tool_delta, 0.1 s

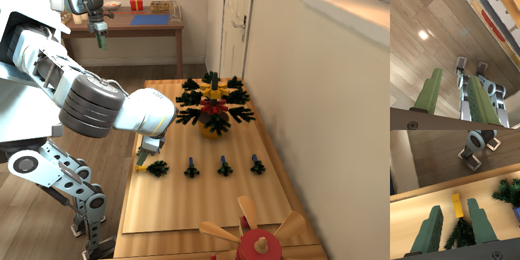R -185 619 652, -44 90 -1, -4 -1 100, 34. L -462 456 1282, 0 100 0, 64 0 -77, 34. Base. Camera 700, 0 61 79, 100 0 0

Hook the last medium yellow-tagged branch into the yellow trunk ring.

R501500500500500499500 L500500500 B500500500
